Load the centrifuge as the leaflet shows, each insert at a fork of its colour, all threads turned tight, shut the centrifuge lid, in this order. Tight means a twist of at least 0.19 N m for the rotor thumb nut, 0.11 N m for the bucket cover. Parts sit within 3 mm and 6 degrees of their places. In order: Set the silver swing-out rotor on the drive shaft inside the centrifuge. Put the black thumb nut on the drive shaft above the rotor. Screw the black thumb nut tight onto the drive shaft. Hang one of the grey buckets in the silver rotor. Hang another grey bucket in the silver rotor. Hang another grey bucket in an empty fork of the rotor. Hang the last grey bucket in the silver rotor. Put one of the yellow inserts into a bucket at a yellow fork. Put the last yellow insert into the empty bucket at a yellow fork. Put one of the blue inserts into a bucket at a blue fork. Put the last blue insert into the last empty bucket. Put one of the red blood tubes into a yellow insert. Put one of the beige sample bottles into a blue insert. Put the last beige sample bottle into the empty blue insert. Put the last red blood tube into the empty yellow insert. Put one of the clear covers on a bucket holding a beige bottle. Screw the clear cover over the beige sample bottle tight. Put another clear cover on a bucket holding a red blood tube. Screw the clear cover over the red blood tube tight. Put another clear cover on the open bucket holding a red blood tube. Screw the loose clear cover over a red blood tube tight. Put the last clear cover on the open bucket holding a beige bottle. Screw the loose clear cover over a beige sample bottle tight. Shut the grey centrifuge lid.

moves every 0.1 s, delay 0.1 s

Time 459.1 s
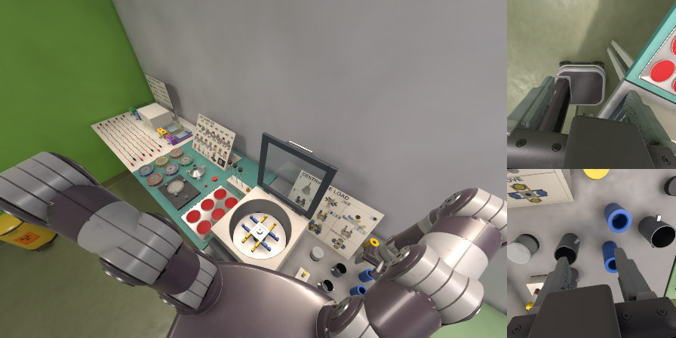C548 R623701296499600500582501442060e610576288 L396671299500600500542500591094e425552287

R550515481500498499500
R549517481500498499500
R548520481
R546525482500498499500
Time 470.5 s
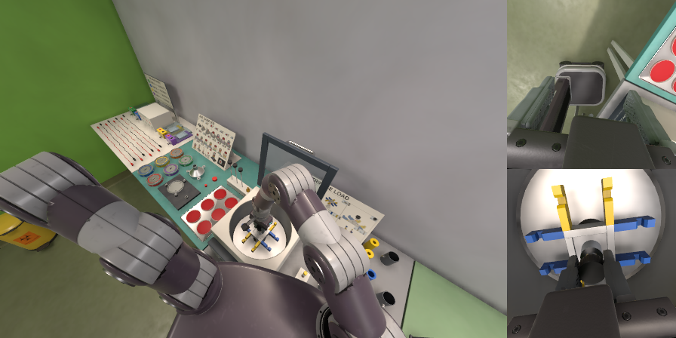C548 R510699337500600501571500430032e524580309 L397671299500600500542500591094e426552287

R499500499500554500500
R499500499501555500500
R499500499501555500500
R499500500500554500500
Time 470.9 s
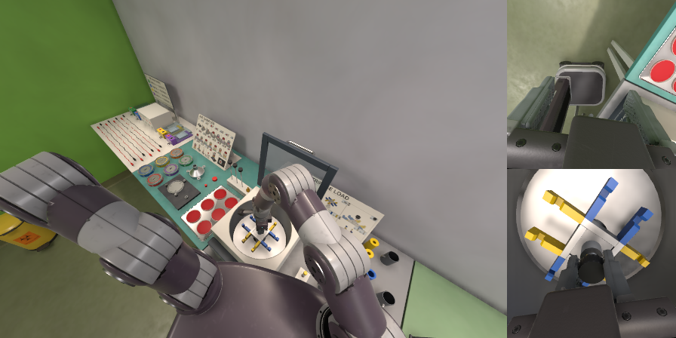C547 R510699337500600501496501400032e524580310 L397671299500600500542500591094e425552287

R499500500501550500500
R500500500501544500514
R500500500501526500500
R500500500500509500500
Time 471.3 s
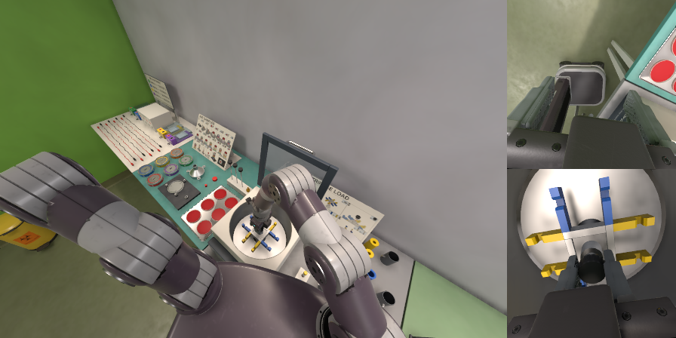C547 R510699337500600501429500429045e524580310 L397671300500600500542500591094e426552287

hold
R502499499500496500500
R502499498501479500500
R501499499501461500500
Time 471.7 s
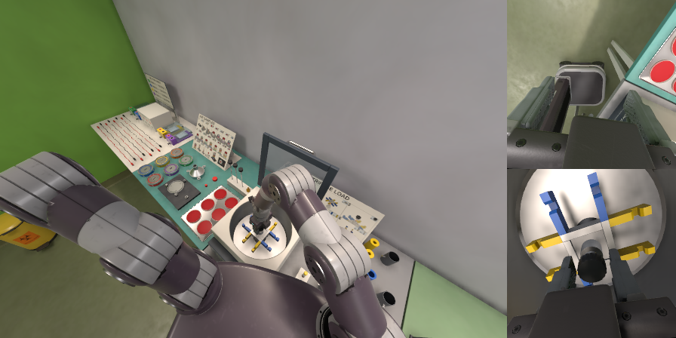C548 R510699337500600500425500434046e524580309 L397671299500600500542500591094e426552287

R500499499500451500500
R500499499500449500500
R501499499500449500500
R501499500500449500500
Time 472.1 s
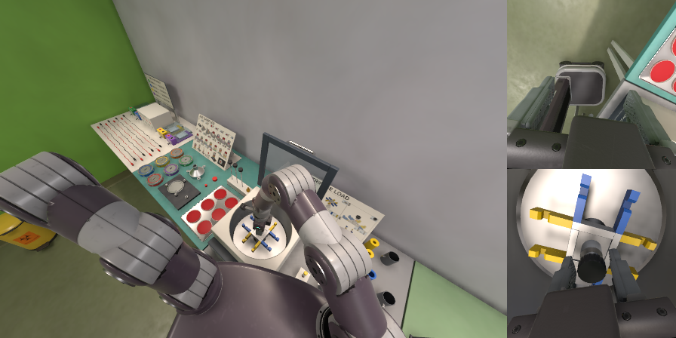C548 R510699337500600501483501401046e524580309 L397671299500600500542500591094e426552287

R501499500500449500500
R501499499500449500500
R500499499500449500500e498499503 Le500501500
R500500499500449500500
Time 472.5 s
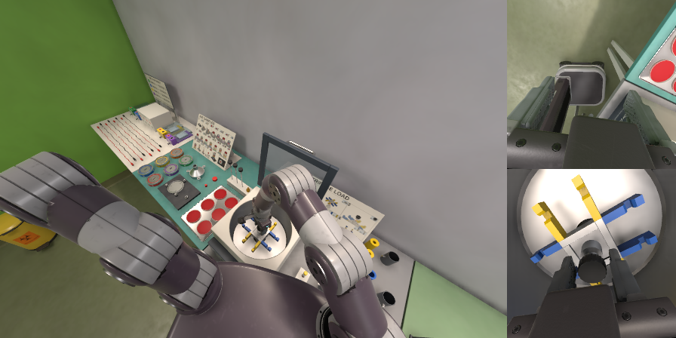C548 R510699337500600501557501418046e524580309 L397671299500600500542500591094e426552287

R501500499500449500500
R501499499500449500500
R501499499500448500500
R501499499500448499500
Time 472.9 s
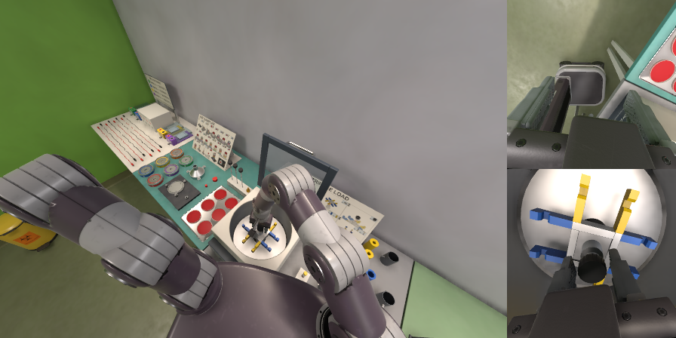C548 R510700337499600501598501481046e524580310 L397672299500600500542500591094e426553287

R501499499500449499500
R501499499500449500500
R501499499500449500500
R501499499500449500500
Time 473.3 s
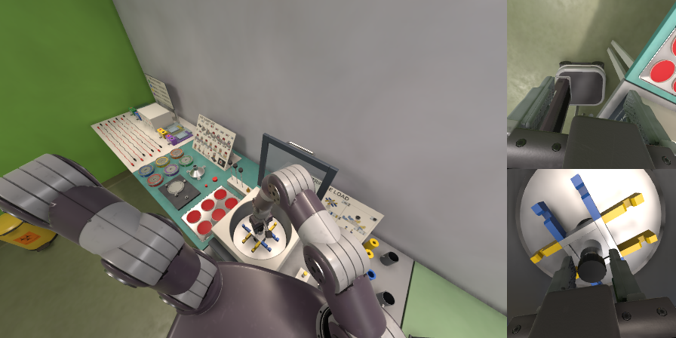C548 R510700337500600501583500556046e524580310 L397672299500600500542500591094e426553287

R500499499500449500500
R501500499500449500500
R501500499500449500500
R501499499500449500500
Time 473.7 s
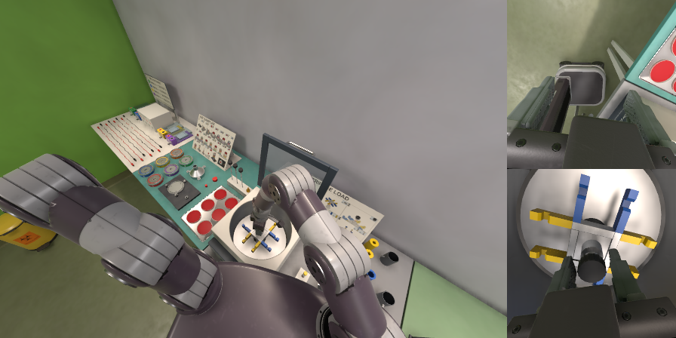C548 R510700337499600501519499598046e524580310 L397672299500600500542500591094e426553287

R501499499500449500500
R501499499501449500500
R500499500501449500500
R500499500500449500500
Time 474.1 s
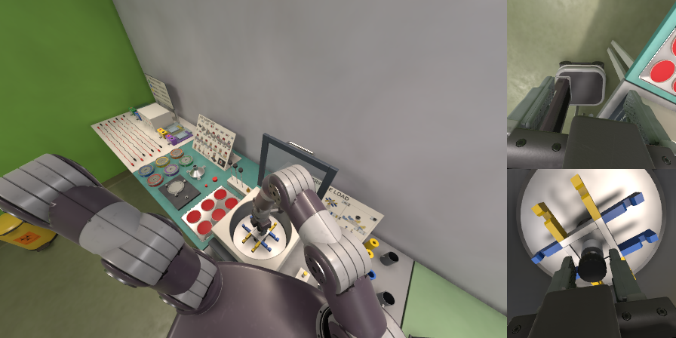C548 R510700337500600501445499583046e524580309 L397672299500600500542500591094e426553287

R501499499500449500500
R501499499500449500500
R501499499500451500500
R501499499500456500460
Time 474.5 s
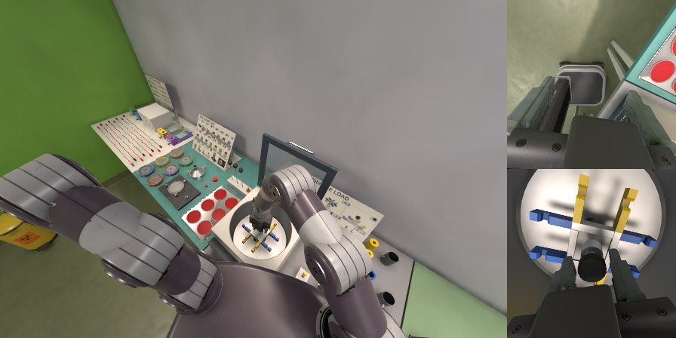C548 R510700337500600501402500520046e524580309 L397672299500600500542500591094e426553287

R501499499500473500460
R501500499500491500460
R501500499
hold
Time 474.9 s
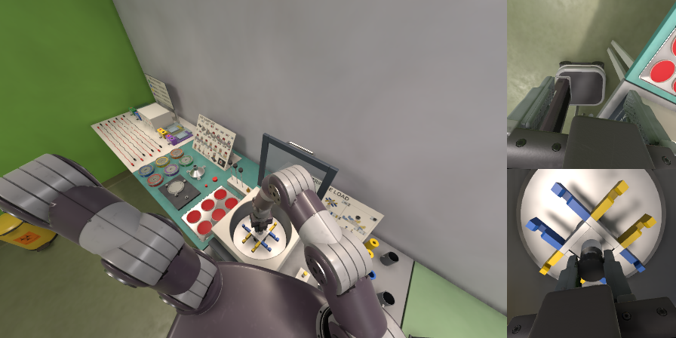C548 R510700337500600501402500478032e524580309 L397672299500600500542500591094e426553287

hold
R501500499500522500500
R501500499500545500500
R501500499501553500500
R501500499501553500500
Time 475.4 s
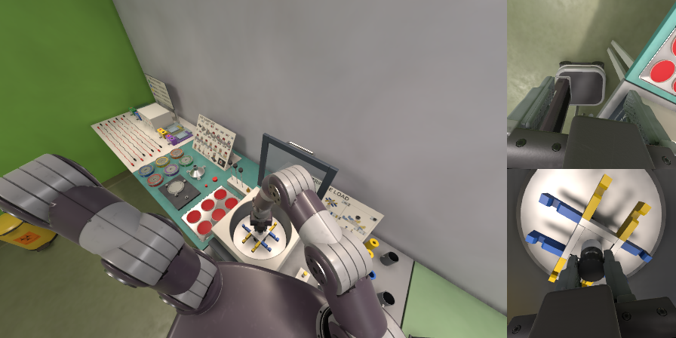C548 R510700337500600500401500512032e524580309 L397672299500600500542500591094e426553287

R501500499500554500500
R500500499500554500500
R500500499501554500500
R500500499501554500500
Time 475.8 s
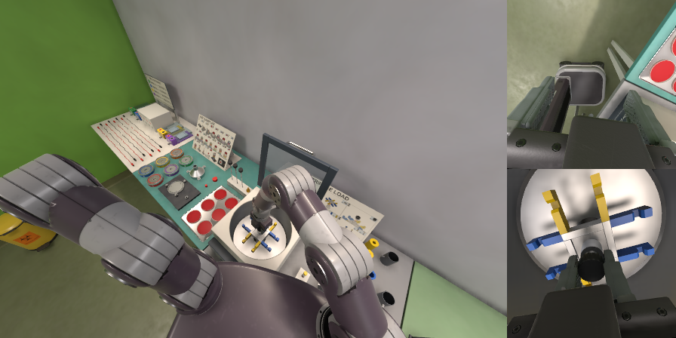C548 R510700337500600501440500580032e524581309 L397672299500600500542500591094e426553287

R500500499500554500500
R500500499501554500500
R500500499501554500500
R500500500500554500500
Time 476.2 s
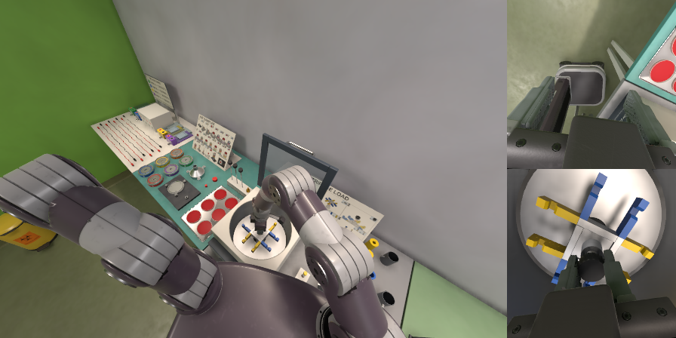C548 R510700337500600501518499598032e524581309 L397672299500600500542500591094e426553287

R500500500501554500500
R500500500501554500500
R500500500500554500500
R501500500501554500500
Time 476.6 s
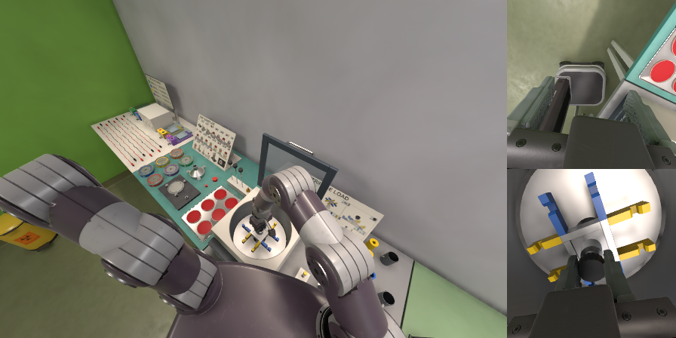C547 R510700337500600500584500554032e524581309 L397672299500600500542500591094e426553287

R501500500501554500500
R501500500500554500500
R501500500500554500500
R501500500501554500500
